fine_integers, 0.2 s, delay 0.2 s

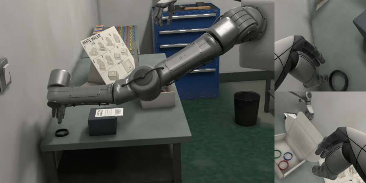R 600 -121 1222, 6 12 -99, 42 90 14, 28, tips 15 28 134, 25 73 136, 7 73 135, -12 73 131. L 730 541 944, 18 11 -98, -68 73 -5, 28, tips 15 -29 134, 24 -73 136, 7 -73 135, -12 -73 132. Base. Camera -369 1522 1580, 54 -76 -35, -83 -56 -6
60009,-12093,122228,6758,30309,2089,2805,1491,2838,13415,2508,7274,13579,698,7252,13529,-1155,7332,13110,73014,54131,94436,-10843,27226,503,2787,1496,-2867,13419,2443,-7268,13565,682,-7281,13513,-1163,-7298,13161,0,0,0

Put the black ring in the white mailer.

60009,-12095,122227,6757,30308,2111,2843,1490,2830,13411,2506,7279,13578,696,7258,13527,-1153,7337,13107,72989,54204,93033,-10846,27227,541,1795,1596,-3367,13419,2443,-6668,13565,682,-6781,13513,-1163,-6699,13161,0,-26,-3
